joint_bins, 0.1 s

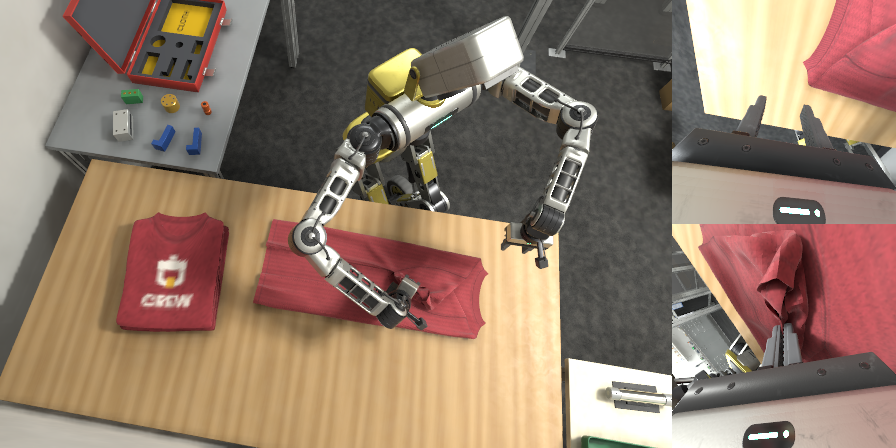R joints 87 68 -106 88 -47 75 -13, 393 -283 816, -22 63 -75, 26 -70 -67, 3. L joints 103 8 -102 72 -75 85 18, 492 0 913, 0 0 -100, -70 -71 0, 49. Torso joints 327. Base. Camera 517 -652 2104, -29 22 -93, 58 82 1

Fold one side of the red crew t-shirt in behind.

129 129 128 130 127 128 130 10 128 128 128 128 128 128 128 113 128 128 128 128
